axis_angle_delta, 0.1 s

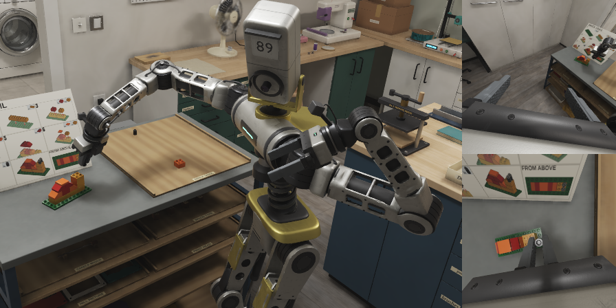R 542 -381 114, 24 -36 -90, -83 -56 1, 14. L 202 344 453, 80 -30 -52, -42 -90 -13, 110. Base. Camera 663 1190 985, -34 -81 -47, -93 35 7

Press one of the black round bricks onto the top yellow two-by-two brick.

right position: 1.4 1.3 -0.8; rotation: 0.18 -0.47 0.86 1.6; gripper: 0.0
left position: 0.0 0.0 0.0
base: 0.0 0.0 0.0
